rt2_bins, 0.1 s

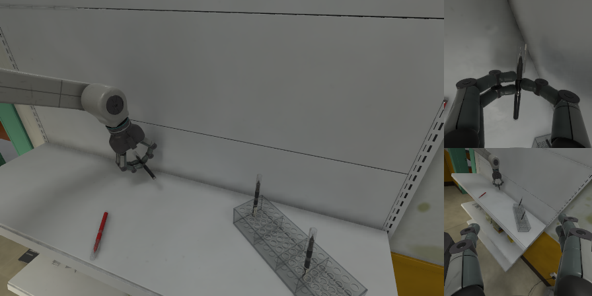R 471 -58 368, 14 93 -35, 95 -2 32, 126, tips 0 -75 146, 12 74 147, -12 74 147. L 359 756 68, 23 18 -96, 93 24 27, 5, tips 0 12 129, 12 -10 130, -12 -10 130. Camera 335 80 523, 33 78 -53, 92 -39 0

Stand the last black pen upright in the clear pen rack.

0 128 128 128 128 128 128 0 128 128 128 128 128 128 128 128 128 132 124 130 131 122 116 255 128 128 128 128 128 128 128 128 128
